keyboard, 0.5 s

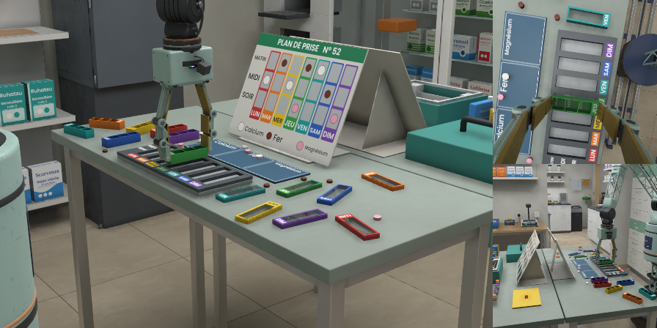R -150 487 1682, 0 100 0, -79 0 -61, 105. Base. Camera 546, 0 30 95, 100 1 0

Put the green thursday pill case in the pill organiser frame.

> d2 f7 w2 x9
